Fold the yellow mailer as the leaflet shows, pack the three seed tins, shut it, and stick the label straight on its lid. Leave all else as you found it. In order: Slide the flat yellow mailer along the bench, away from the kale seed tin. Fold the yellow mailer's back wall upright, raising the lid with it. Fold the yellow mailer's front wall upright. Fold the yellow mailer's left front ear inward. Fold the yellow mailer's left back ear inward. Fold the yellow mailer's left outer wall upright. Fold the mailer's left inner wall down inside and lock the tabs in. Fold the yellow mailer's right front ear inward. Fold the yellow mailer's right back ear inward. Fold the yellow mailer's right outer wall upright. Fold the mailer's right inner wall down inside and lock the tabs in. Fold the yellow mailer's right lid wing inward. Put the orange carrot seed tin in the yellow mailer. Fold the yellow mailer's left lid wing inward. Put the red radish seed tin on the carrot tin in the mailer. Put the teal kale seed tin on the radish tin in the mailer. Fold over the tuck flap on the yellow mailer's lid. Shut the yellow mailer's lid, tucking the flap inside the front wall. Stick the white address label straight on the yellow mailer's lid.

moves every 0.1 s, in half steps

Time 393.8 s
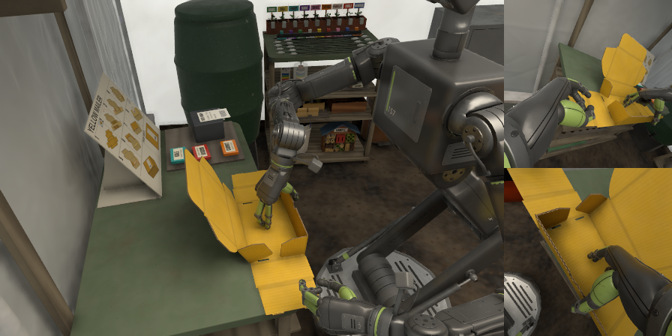C536 R513671436524595519425531442096t516492623i524606624m506607625r490540566l479539560e521625518 L530663368478538590597501523022t518464621i523418625m506435620r490462565l479462560e634653357

L525532487524482510500t498520503m501486505r500498500l500499500
L529534485526480509500t499510501i500501500m500496501
Rm502508500 L529536485528480509500t499506501r500499501
Rt500501500 L529536485528480509500
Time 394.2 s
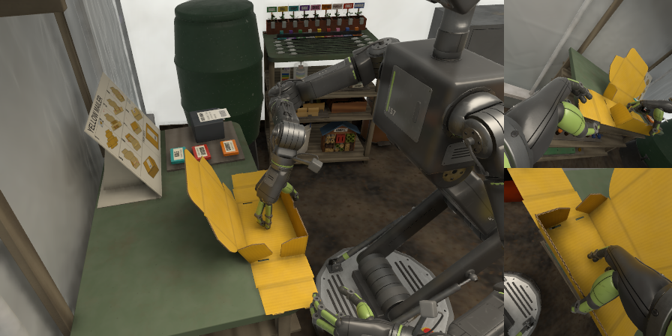C536 R513671436524595520425531442096t516492623i524606624m506607625r490540566l479539560e521625517 L536669365463518591593502538048t515484624i523421625m506421625r490460565l479461560e639660370

L527540486526480509500
L519556489523480508500
L510566500520484508500
L493562532513492505500
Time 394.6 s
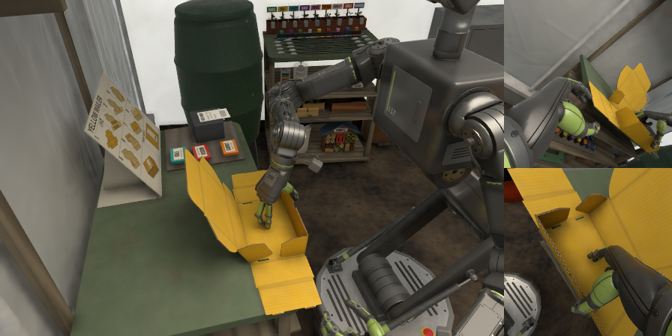C536 R513671436524595519425531442096t516492623i524606624m506607625r490540566l479539560e521625517 L540680363449498586586501551049t515485625i524421625m506421625r490460566l479461560e639666382

L477546562e490516541
L472522585
Rm503508499 L475500590
L482480576496500498500
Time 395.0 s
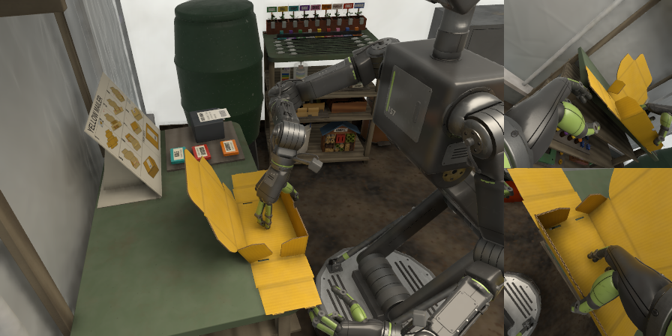C536 R513671436524595519425531442096t516492623i524606624m506607625r490540566l479539560e521625517 L535686379449496586586501552049t515485625i524421625m506421625r490460566l479461560e638669393

L487466555491502494500
L493458529482506491500
L496454508474510487500
Rm502507500 L495454503469512487500
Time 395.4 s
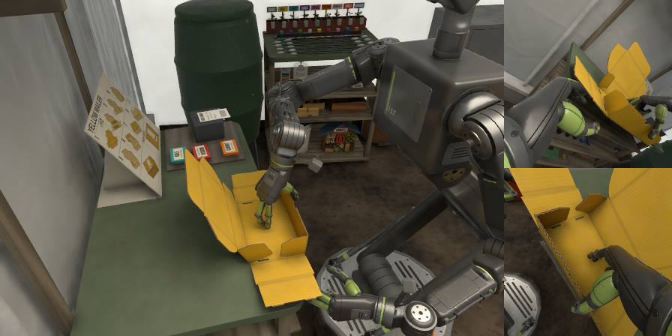C536 R513671436524595519425531442096t516492623i524606624m507607625r490540566l479539560e521625517 L534678387452511587588501548049t515485625i523421625m506422625r490460566l479461560e645667389

L495454506470512492500m500498500
Rm502507500 L493464507475508493500
L492474506482504495500i501499500
Rm502507499 L493486505490502500500
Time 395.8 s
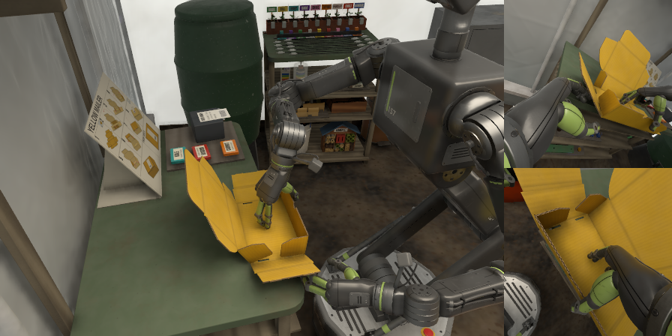C536 R513670436524595519425531442096t516492623i524606624m506607626r490540566l479539560e521625517 L533671388459530586591504542049t515485625i523422625m506420625r490460566l479461560e647662378

hold
hold
Li501498501
hold
Li502498500
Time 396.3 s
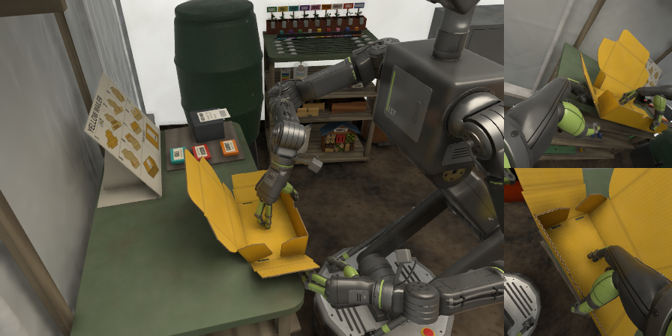C536 R513671436524595519425531442096t516492623i524606624m506607625r490540566l479539560e521625517 L533671388459531586591505542050t515485625i523421626m506420625r490460566l479461560e647662378

hold
L494488502493502500500e500492483
L491474501484504501500
Rm502506500 L490456502476508504500
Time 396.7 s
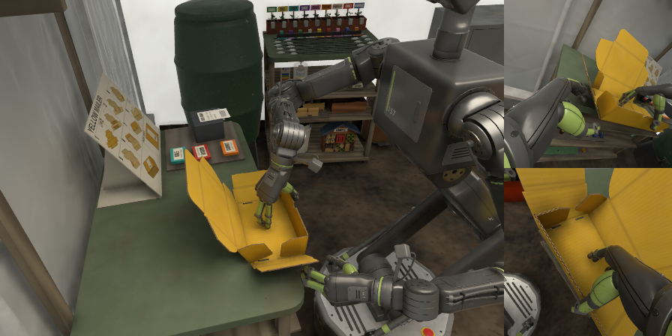C536 R513671436524595519425531442096t516492623i524606624m506607625r490540566l479539560e521625517 L532669388460535584591507540050t515485625i524420625m506420625r490460566l479461560e646660374

Rt499500500 L488442504470512506500i500499500
L488438511467512508500
L486442522466512511500
L483454536467514516500
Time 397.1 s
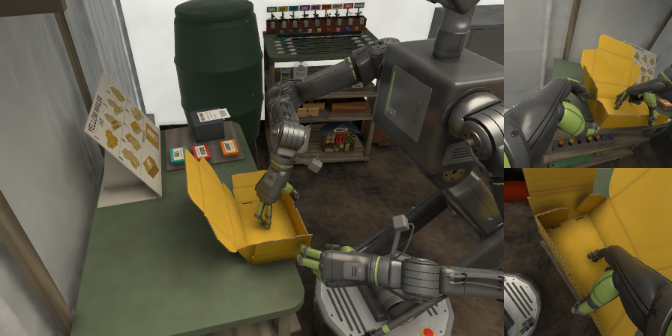C536 R513671436524595519425531442096t516491623i524606624m506606625r490540566l479539560e521625517 L530657390464553577593521529050t515485625i524420625m506420625r490460566l479461560e643656364

L481466547468514517500
L480482552469512519500
L482494554469510519500i500500501
L483506546469510519500
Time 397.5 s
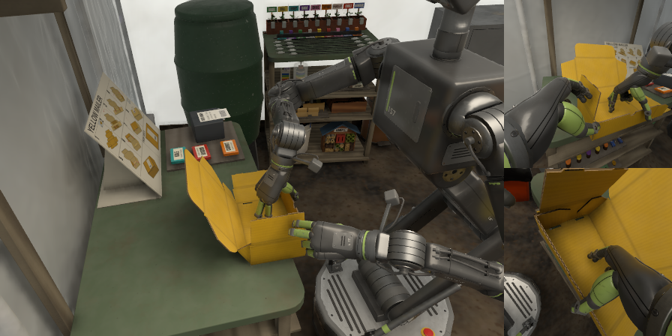C536 R513671436524595519425531442096t515491623i524606624m506606625r490540566l479539560e521625517 L526653400463565566591539513050t515485625i524420625m506420625r490460566l479461560e636657363

L484512533468510520500
L485520525469508519500
L486522522472506519500
L487522516477502516500i500500499
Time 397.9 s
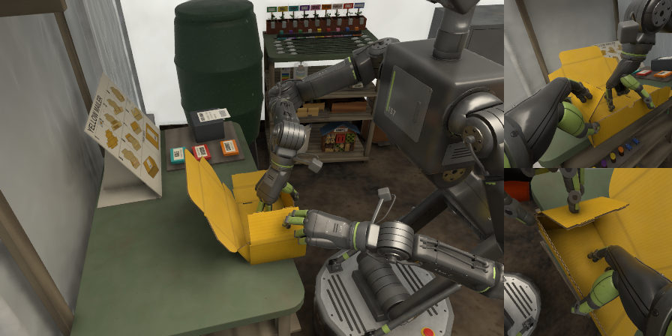C536 R513671436524595519425531442096t515491623i524606624m506607625r490540566l479539560e521625517 L523657405456573553584553496050t515486625i524421626m506420625r490460566l479461560e634658364

L491516511484498511500
L493512507490498507500t500499499
Rt500497501
Rt500497500 Lt499497499i500501500
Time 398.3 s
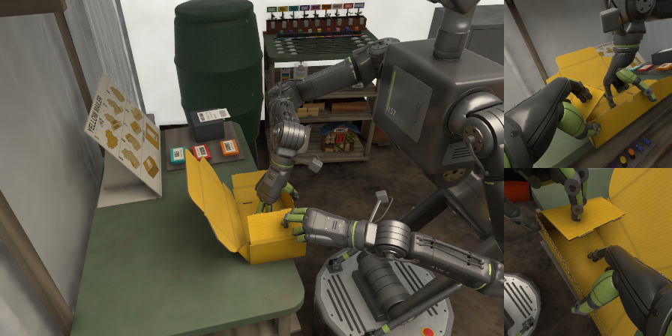C536 R513671436524595519425531442096t515491623i524606624m506607625r490540566l479539560e521625517 L522659406451574546581558492052t516488624i524421625m506420625r490460566l479461560e634660366

Rt500497500 Lt499493500i500503500m500503500r500500499l500500498
Lt499491500i499504500m500504500r500500497l501500497
Lm500503500
Li500504500m500503500r500500497l501500497
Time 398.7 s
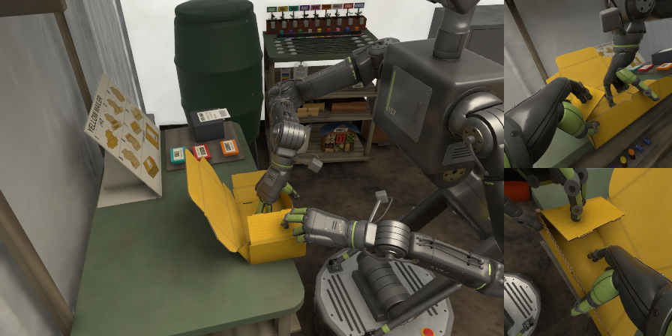C536 R513671436524595519425531442096t515487623i524606624m506607625r490540566l479539560e521625517 L522659406451574546581558492046t515484624i523422625m506422625r490460563l479461557e634660366

Lt500496500r500500497
Lt500497500i500502500m500502500
Lt500498500m500501500r499499499l500499499
R503506505t500513501i500492501m501494500 Lt500499500i500501500l500499500
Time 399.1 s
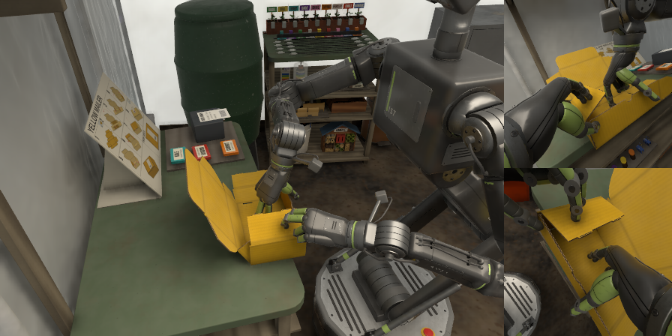C536 R513671436524595519425531442096t515488623i524606624m506607625r490540566l479539560e521625517 L522659406451574546581559492046t515484625i524423625m506423625r490460561l479461555e634660366

R503480505t500517501i500488501m500488500 Lr500499501l500500501
R501448502502500496500i500487500 Lt500499500r500500502l500500502
R496414498498504501500t500512500i500489500m499488500 L498502501r500500502
R492402496496508505500t500514500i500488500m500488500 Lm500501500r500500502l500500502
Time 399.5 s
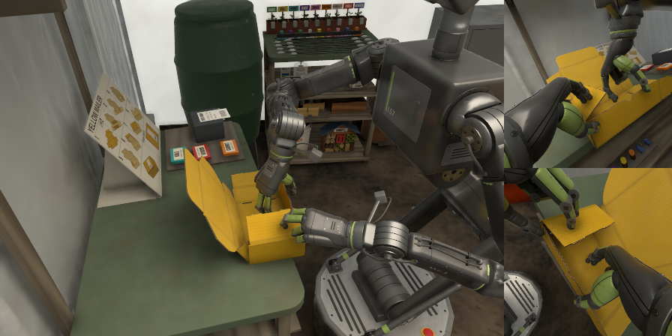C536 R513661436526595520425532443071t515505624i523590625m506594625r490540566l479539560e519620516 L521659406451574546581558492047t516484625i524423625m506422625r490459563l479460557e634660366

R487400492494512509500t500514500i500488500m500488500
R483400493494516512500t500512500i500488500m500488500 Lr500500501
R480400492492516513500t500503500i500489500m500488500e487442485 Lt499500500
R478400493492516513500t500501500i500495500m500490500 Lr500500501
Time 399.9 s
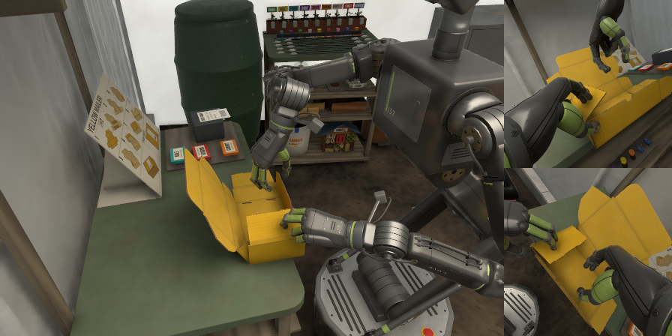C536 R509639433519597512417523450041t515520624i523575625m506578625r490540566l479539560e516609513 L521659406451574546581558492047t515484625i524423625m506422625r490459564l478460558e634660366

R477398494492516513500t500502500i500497500m500495500e491434484 Lm500501500
R473398497493516515500m500497500e493418490
R464402493493518515500i500497500e497414492
R450416491494518512500t499500500i500499500e503420493 Ll500501501e502500506
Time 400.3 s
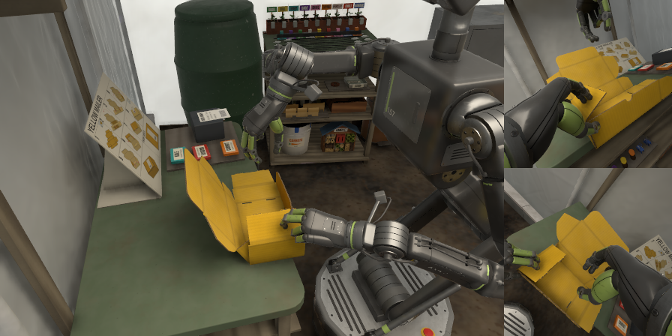C536 R502617431510599505409511460035t515521624i523571625m506572625r490540566l479539560e515593511 L521659406451574546581558492047t515485625i524423625m506422625r490459565l478460558e634660366

R425444484494516512500t500501500e504444485
R407474482495514511500e504476478
R398492479497512509500 Li500501500
R396506477498512508500
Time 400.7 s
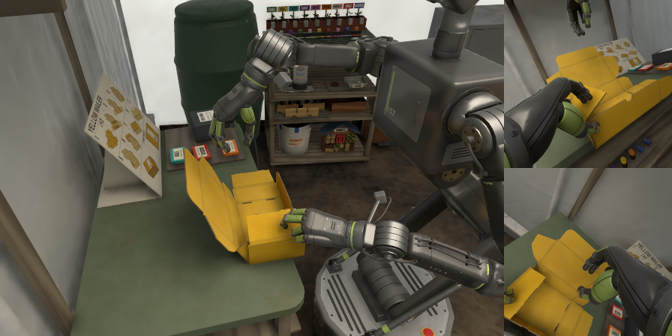C536 R483610426503600501405503470034t515522624i523571625m506571625r490540566l479539560e516585506 L521659406451574546581558492047t515485625i524423625m506422625r490459565l478461559e634660367

R395512475497510507500
R399514477497510507500
R406522480498510508500
R427530482498510508500e514496446
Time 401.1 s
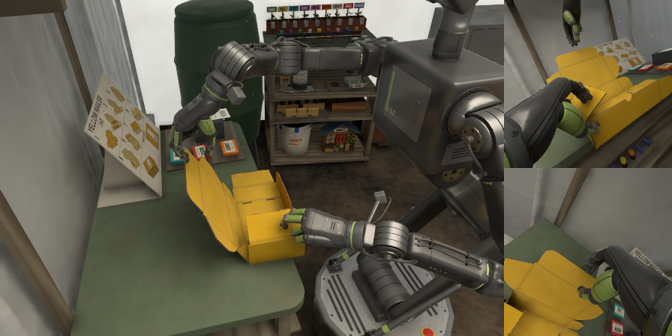C536 R461613421499600500402499478034t515522624i523571625m506571625r490540566l479539560e518585493 L521659406451574546581558492047t515485625i524423625m506422625r490459565l478461559e634660367

R467538491e507500485
R501542502498502504500
R516544509
R517536507
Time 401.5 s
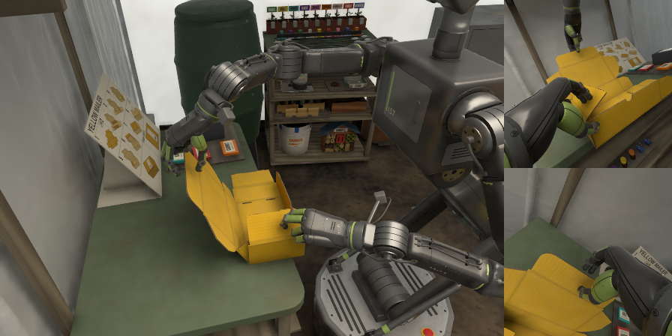C536 R458622420497600499402496481034t515522624i523571625m506571625r490540566l479539560e518587493 L521659406451574546581558492047t515485625i524423625m506422625r490459565l478461559e634660367

R511518502
R506504501
hold
hold
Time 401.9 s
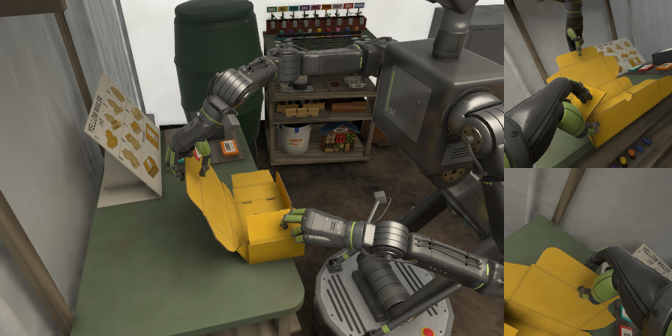C536 R459624420496600499402496481034t515522624i523571625m506571625r490540566l479539560e517589495 L521659406451574546581558492047t515485625i524423625m506422625r490459565l478461559e634660367

hold
Rt500502500i500497500m500498500
Rt500505500i500495500m500495500
Ri500495500m500495500
Rt500504500i500495500m500495500
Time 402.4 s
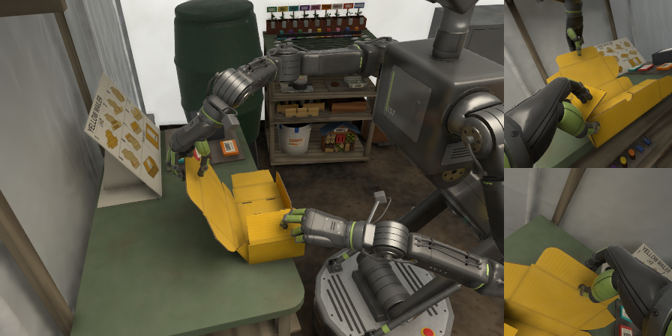C536 R459624420497600499402496481025t515527624i523566626m506566625r490540566l479539560e517589495 L521659406451574546581558492047t515485625i524423625m506422625r490459565l478461559e634660367

Rt500504500i500495500m500495500
Rt500504500i500495500m500495500
Rt500504500i500494500m500495500
Rt500504500i500494500m500495500
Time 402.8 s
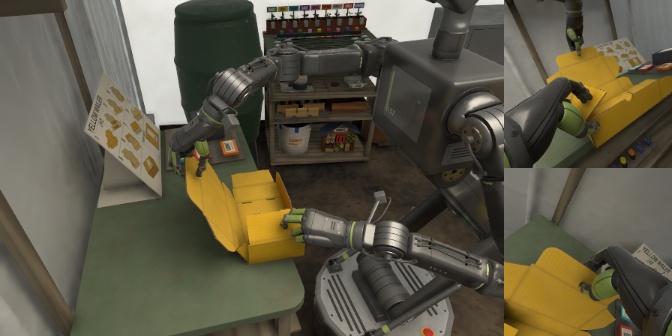C536 R459624420497600499402496481013t515531624i524559626m506560625r490540566l479539560e517589495 L521659406451574546581558492047t515485625i524423625m506422625r490459565l478461559e634660367

Rt500504500i500494500m500495500
Rt500504500i500494500m500495500
Rt500504500i500494500m500495500
Rt500505500i500498500m500495500
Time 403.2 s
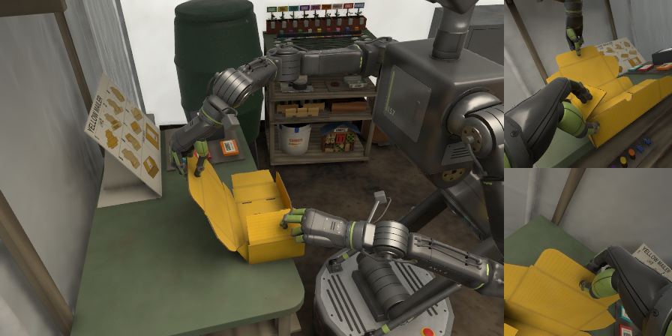C536 R459624420497600499402496481005t515534625i524554627m506554626r490540566l479539560e517589495 L521659406451574546581558492047t515485625i524423625m506422625r490459565l478461559e634660367

Rt500506498i499495498m500498499
Rt501514495i498492496m500496497r500500497l500501498
Rt502520492i497489495m499493495l501500497
Rt502520492r500500497l501500497
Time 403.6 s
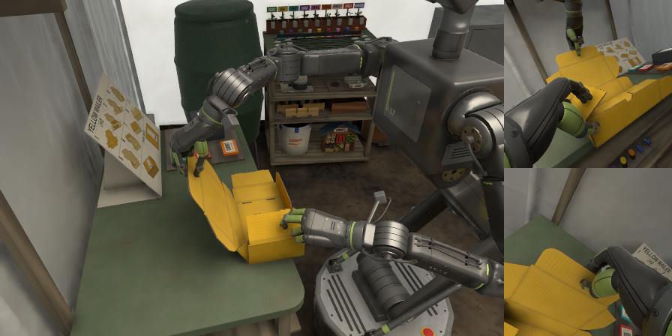C536 R459624420497600499402497481000t515537624i523551625m506552624r490540563l479539557e517589494 L521659406451574546581558492047t515485625i524423625m506422625r490459565l478461559e634660367

Rt502520492i498490496m499492496r500500497l501501497
Rr500500497l501500497
Rr500500497l500500498
Rr500501497l500500498
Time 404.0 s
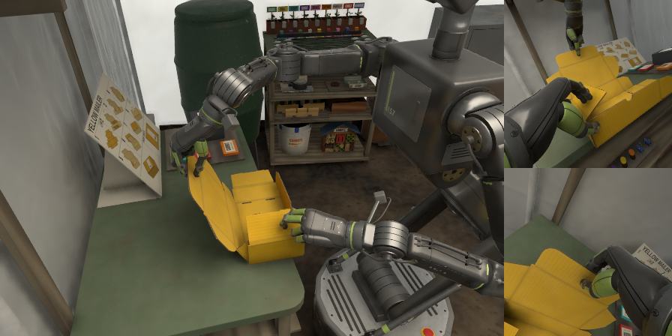C536 R459624420497600499402497481000t515537624i524551625m506551624r490540560l479539554e517589494 L521659406451574546581558492047t515485625i524423625m506422625r490459565l478461559e634660367

hold
Rr500501498l500501498
hold
R511494505
R527490508m500493496r500501499l500501499
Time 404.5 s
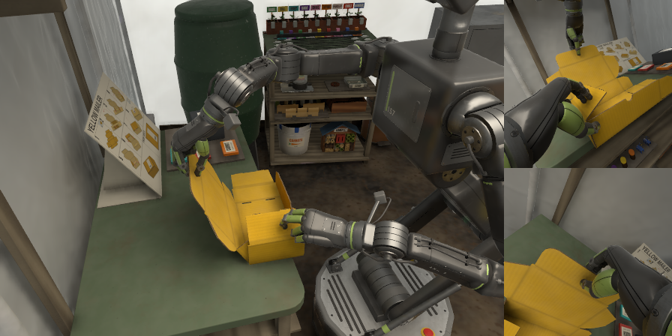C536 R461624420497600499402497481000t515538624i524551625m506551624r490541557l478541552e517589495 L521659406451574546581558492047t515485625i524423625m506422625r490459565l478461559e634660367

R540488512
R542488512
R544490511r499501499
R545490513e496492519 Lm500501500
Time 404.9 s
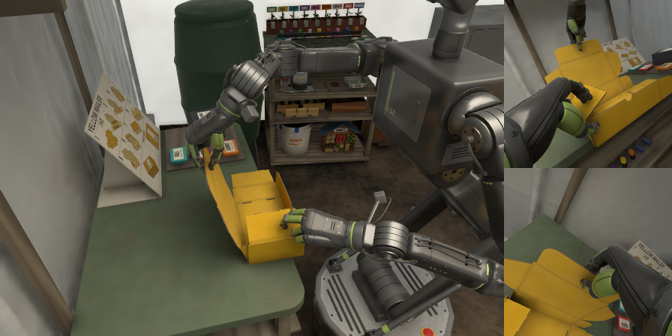C536 R469621422496600499402496481000t516538624i525551625m507551624r490542556l478541551e516588500 L521659406451574546581558492047t515485625i524423625m506422625r490459565l478461559e634660367

R545490513e498486518
R545490513e498494518
R545490513e499494516 Lm500501500
R542490512e499492513
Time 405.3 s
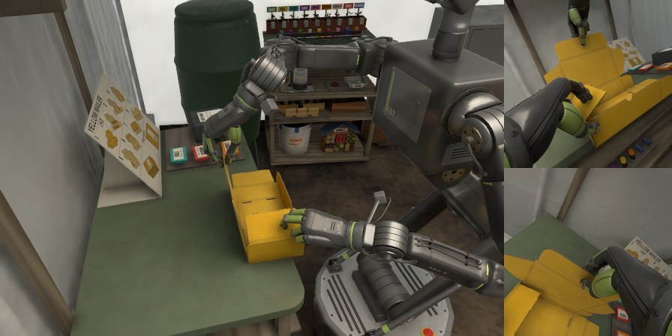C536 R479619424496600499402496481000t516538624i524551625m506551624r489543556l478541551e516586505 L521659406451574547581558492047t515485625i524423625m507422625r490459565l478461559e634660367

R537494511e498500508
R529500507e499502506
R516504506t502520492m499495498 L499500503498500497500
L498502504494500492500
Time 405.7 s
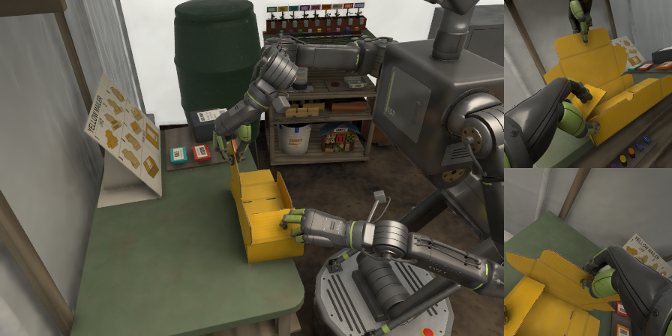C536 R484618425496600499402496481000t516538624i524551625m506551624r489543556l478541551e515586507 L521659406452575546582557492047t515485625i524423625m507422625r490459565l478461559e634661367

L494504509488502486500
L489506512484504480500
L489508512480504475500
L490508510478502472500
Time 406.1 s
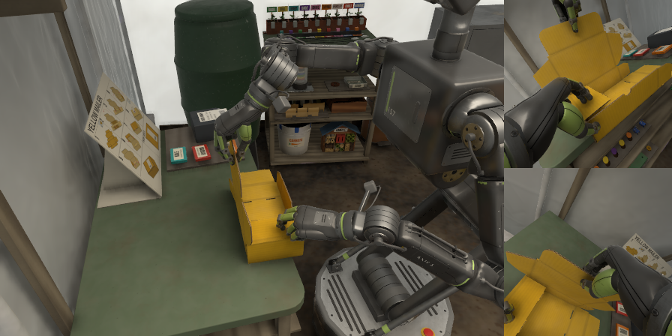C536 R484618425496600499402496481000t516538624i524551625m506551624r489543556l478541551e515586507 L520661407466587536589542484047t515485625i524423625m507423625r490459565l478461559e625662366

R501502502 L493508507475500474500
L494508509471498479500
L497510509469496483500
L497510509468494486500
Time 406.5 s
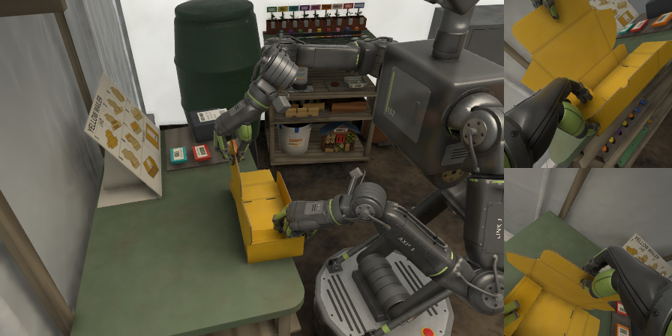C536 R484618425496600499402496481000t516538624i524551625m506551624r489543556l478541551e515586507 L519663408478596516595525479048t515486625i524423625m507422625r490459565l478461559e612661365

L500510507469498487500
L502506503469504487500
L506504498471512486500
L508502497473518485500
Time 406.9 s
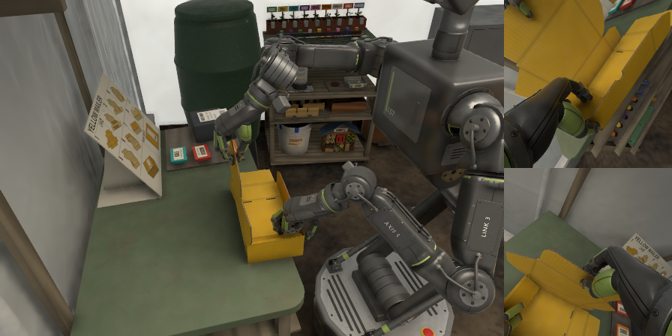C536 R484618425496600499402496481000t516538624i524551625m506551624r489543556l478541551e515586507 L520664407487599495595511470048t515485625i524423625m507420625r490459565l478461559e601659364

L509502496478524489500i500498500m499501500
R501502502 L507502495484528494500t500501500i500497500m499501500r500500501l501500501
L504504492486530497500
L502506492488532501500m500503500
